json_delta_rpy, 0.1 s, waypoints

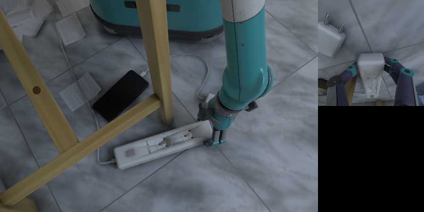R 485 170 27, 12 -24 -96, 88 47 -1, 47, tips 0 -31 121, 10 31 123, -10 31 123. Camera 722 144 688, -39 -14 -91, -18 98 -7

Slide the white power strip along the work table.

{"arm": {"position": {"x": 0.3, "y": -0.1, "z": 0.2}, "rotation": {"roll": 0.3, "pitch": -0.3, "yaw": -0.4}, "grip": 0.31, "thumb": {"thumb_x": 0.0, "thumb_y": 3.9, "thumb_z": -1.0}, "index": {"index_x": 0.0, "index_y": -3.5, "index_z": -0.5}, "middle": {"middle_x": 0.0, "middle_y": -3.5, "middle_z": -0.5}}}
